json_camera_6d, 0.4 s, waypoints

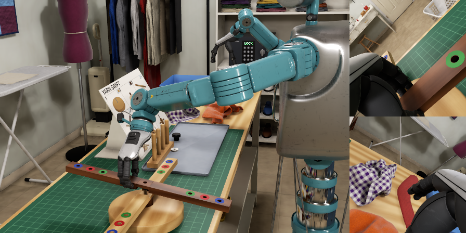R 225 -255 1957, 2 95 30, -77 -17 61, 96, tips 15 -12 123, 21 106 124, 4 106 125. L -122 176 1171, 3 96 29, 30 -29 91, 30, tips 14 -22 124, 21 -67 125, 5 -68 125. Base. Camera 624, -3 -95 -30
{"right": {"position": [0.225, -0.255, 1.957], "rotation": [-0.632, 0.245, -0.735, -0.774, -0.169, 0.610], "gripper": 0.096, "thumb": [0.015, -0.012, 0.123], "index": [0.021, 0.106, 0.124], "middle": [0.004, 0.106, 0.125]}, "left": {"position": [-0.122, 0.176, 1.171], "rotation": [-0.952, -0.064, 0.299, 0.304, -0.287, 0.908], "gripper": 0.030, "thumb": [0.014, -0.022, 0.124], "index": [0.021, -0.067, 0.125], "middle": [0.005, -0.068, 0.125]}, "base": [0.000, 0.000, 0.000]}

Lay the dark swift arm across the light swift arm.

{"right": {"position": [0.226, -0.256, 1.957], "rotation": [-0.632, 0.244, -0.735, -0.774, -0.169, 0.610], "gripper": 0.096, "thumb": [0.015, -0.012, 0.123], "index": [0.021, 0.106, 0.124], "middle": [0.004, 0.106, 0.125]}, "left": {"position": [-0.122, 0.192, 1.175], "rotation": [-0.955, -0.058, 0.292, 0.296, -0.287, 0.911], "gripper": 0.016, "thumb": [0.017, -0.052, 0.115], "index": [0.020, -0.048, 0.119], "middle": [0.005, -0.057, 0.120]}, "base": [0.000, 0.000, 0.000]}
